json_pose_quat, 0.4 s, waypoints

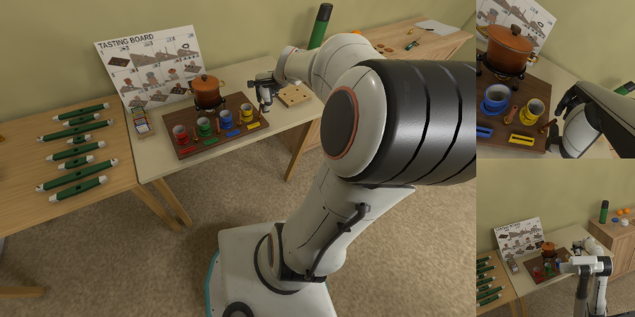R 628 -61 95, 6 1 -100, 100 2 6, 9, tips 24 45 155, 25 88 157, 9 62 105, -14 57 94, -31 56 84. Base. Camera 12 144 614, 57 -10 -82, -17 -99 0
{"arm": {"position": [0.628, -0.061, 0.095], "rotation": [0.019, 0.698, 0.715, 0.024], "gripper": 0.009, "thumb": [0.024, 0.045, 0.155], "index": [0.025, 0.088, 0.157], "middle": [0.009, 0.062, 0.105], "ring": [-0.014, 0.057, 0.094], "little": [-0.031, 0.056, 0.084]}, "base": [0.000, 0.000, 0.000]}

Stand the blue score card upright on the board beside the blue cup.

{"arm": {"position": [0.628, -0.061, 0.105], "rotation": [0.018, 0.698, 0.716, 0.023], "thumb": [0.024, 0.044, 0.155], "middle": [0.009, 0.062, 0.106], "ring": [-0.014, 0.058, 0.094], "little": [-0.030, 0.056, 0.083]}}
